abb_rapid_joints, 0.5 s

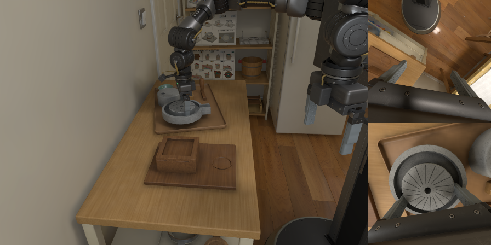R joints 97 45 -125 90 -59 5 -42, 532 -404 59, 0 0 -100, -6 -100 0, 108. L joints 135 25 -125 143 -51 15 -160, 352 198 267, 0 0 -100, 0 100 0, 110. Torso joints 803. Camera 741 632 605, -16 -85 -51, -97 22 -5
T_ROB_R: MoveAbsJ [96.5,44.9,-125.4,89.7,-59.3,4.9,-41.7], vmax, fine, tool0;
T_ROB_R: g_MoveTo 108.4;
T_ROB_L: MoveAbsJ [134.9,25.1,-125.3,143.4,-51.0,14.6,-159.6], vmax, fine, tool0;
T_ROB_L: g_MoveTo 110.0;
Set_torso [802.7];

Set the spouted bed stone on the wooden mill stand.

T_ROB_R: MoveAbsJ [98.9,44.8,-124.2,92.4,-61.8,4.8,-38.2], vmax, fine, tool0;
T_ROB_R: g_MoveTo 85.0;
T_ROB_L: MoveAbsJ [134.9,25.5,-125.4,144.0,-51.0,14.1,-159.4], vmax, fine, tool0;
